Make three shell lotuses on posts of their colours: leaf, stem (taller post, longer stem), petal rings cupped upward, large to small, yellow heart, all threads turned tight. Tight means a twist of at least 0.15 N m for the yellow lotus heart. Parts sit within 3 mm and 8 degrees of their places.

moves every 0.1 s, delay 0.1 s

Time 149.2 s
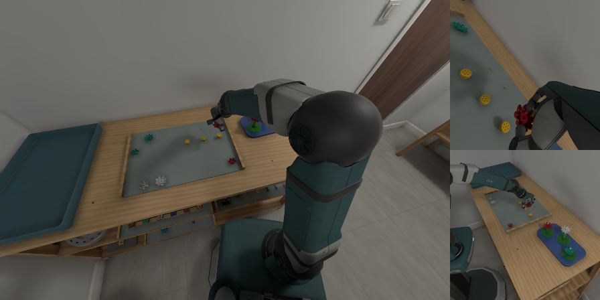C553 R494626384504600502460500592020t517522606i517571608m506545563e534534284

R564489525500513499500
R563489524500513499500
R558491522500512499500
R552495519500510499500
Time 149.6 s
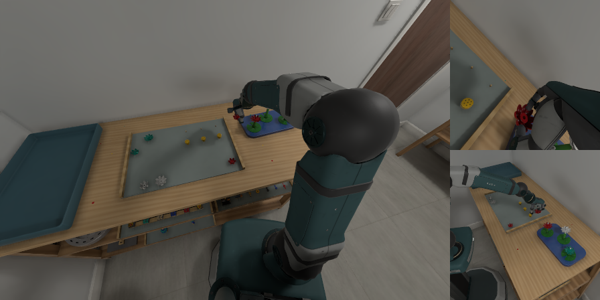C553 R521621394504600501480500598020t517522606i517571608m506545563e541535286

R544498517500508499500
R536501513500507500500
R525504509501505500500
R517506506
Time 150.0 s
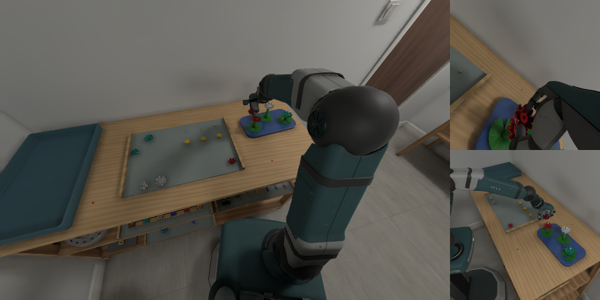C553 R537621400504600500491501600020t517522606i517571608m506545563e544536290

R510506503500501499500
R504504501
R501502500
hold
